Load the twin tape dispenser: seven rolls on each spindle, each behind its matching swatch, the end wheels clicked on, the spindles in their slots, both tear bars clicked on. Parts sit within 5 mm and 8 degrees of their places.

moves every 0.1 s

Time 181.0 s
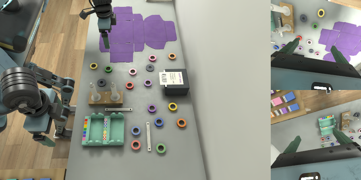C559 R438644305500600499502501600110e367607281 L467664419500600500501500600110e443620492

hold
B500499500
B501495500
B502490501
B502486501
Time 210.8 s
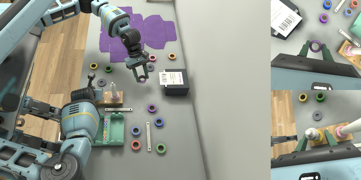C559 R448706371499582557600500501058e453635267 L505703387524582448409500459041e439647471

R500493497 L457466489500516500500
R500487491 L455466488500516500500e492484509
R504481484 L455466488500516501500e493483507
R511478475500498500500 L456466488500516501500
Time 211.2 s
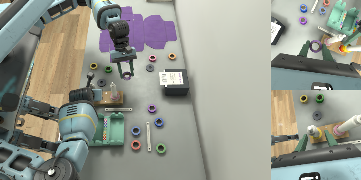C559 R449700367499582557600500501058e451631262 L486688382511582444402501481041e434641476

R521482470500497500500 L461470489500514501500
R531491469500495500500 L470477492500511501500
R537499471500494500500 L481486495499507501500
R539504471500494500500 L492494498
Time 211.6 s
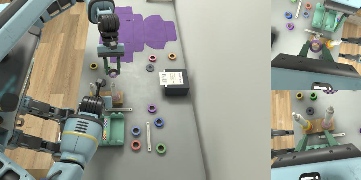C559 R462696354495582557600500508058e445634250 L473678378501582443400500498041e433637477

R538507471500494500500 L498499500500501500500
R538509471500494500500 L500500500
R538512472500494499500
R536516473500494499500
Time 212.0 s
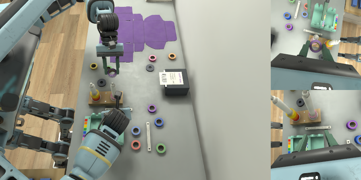C559 R479700342490582557599500517058e444642246 L472678378501582443400500499041e433637477

R535518473500494499500
R534519474500494499500
R530517477500495499500
R523513483500497500500e506506509
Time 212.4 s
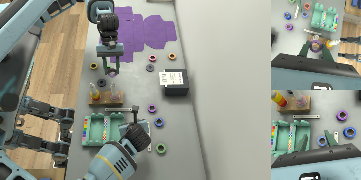C559 R492707332486582556597500525058e445649249 L472678378501582443400500498041e433637477

R514508490499498500500
R506503495
R501500499
hold
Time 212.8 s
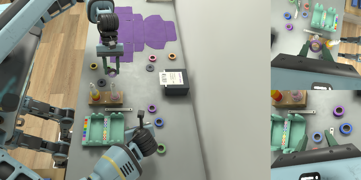C559 R498709328484582555596500528058e447650251 L472678378501582443400500499041e433638477

hold
R500510500 L500501490
R500521499 L500502480e511495487
R499525499 L500504476
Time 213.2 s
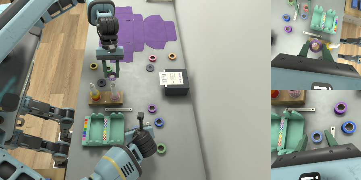C559 R497715328484582555596500527058e447652251 L472679373501582443400500499041e436637474

R499522499500500500479 L501505478
R500513500 L500511486
R500504500 L500515494
L500518499
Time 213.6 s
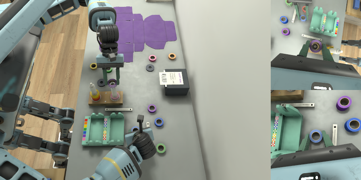C559 R497720328484582555596500528041e447655252 L472684367501582443400500498041e439638470

L500520500
R500500500500500500495 L500528500
R500499500 L500535501
R500492500 L500538501e501515499
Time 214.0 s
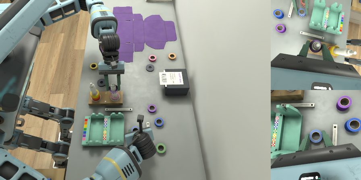C559 R497719328484582555596500528041e447655252 L472697367501582443400500499041e440644470

R500483500 L500536500e501512499
R498479503500501500500 L500528500e501512498
R495479507 L500519500500500500517
R490474514500503500500 L499509500
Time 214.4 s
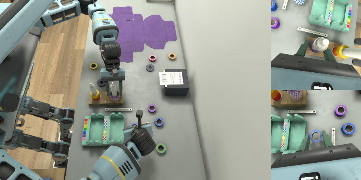C559 R496710330485582555597500526041e446651251 L472708367500582443400499499057e440649469

R485469522500506500500 L499503500
R481463527500507500500
R479462529501507500500e498474498
R477463532501508500500 L501498501
